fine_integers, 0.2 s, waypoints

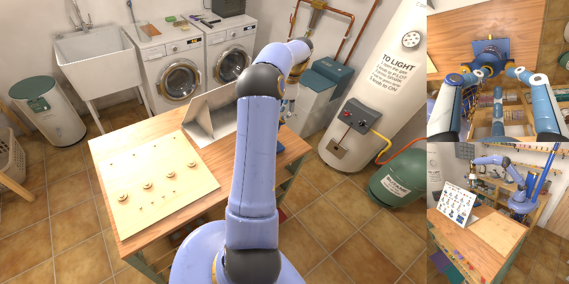R 438 -418 211, 1 0 -100, -56 -83 -1, 36, tips 0 -26 146, 23 13 147, -23 13 147. Base. Head -29 49. Camera 9 113 753, 58 -32 -75, -48 -88 0
43833,-41828,21139,-29978,9171,-167,3637,0,-2626,14641,2275,1268,14682,-2259,1337,14660,0,0,0,-4989,8491

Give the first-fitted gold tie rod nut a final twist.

43712,-38915,21139,-31253,2483,-187,3632,0,-2672,14572,2303,1270,14695,-2273,1337,14655,-4,-10,-7,-4956,8490
